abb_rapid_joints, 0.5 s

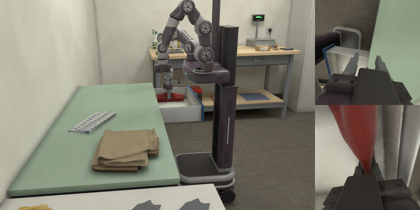R joints 48 55 36 106 0 -18 -49, 224 -367 48, 0 0 -100, 3 -100 0, 24. L joints 4 2 26 125 -1 26 86, 321 206 319, -1 1 -100, 100 -1 -1, 51. Torso joints 717. Base. Camera 465 1915 759, -6 -94 -32, -100 7 -2
T_ROB_R: MoveAbsJ [47.5,55.5,36.0,106.0,-0.3,-17.9,-48.7], vmax, fine, tool0;
T_ROB_R: g_MoveTo 23.7;
T_ROB_L: MoveAbsJ [3.6,2.2,26.5,125.4,-0.7,26.3,86.4], vmax, fine, tool0;
T_ROB_L: g_MoveTo 50.6;
Set_torso [717.4];
Set_base [0.0,0.0,0.0];

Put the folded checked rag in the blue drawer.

T_ROB_R: MoveAbsJ [47.1,55.6,36.2,106.0,1.1,-18.4,-49.7], vmax, fine, tool0;
T_ROB_R: g_MoveTo 38.7;
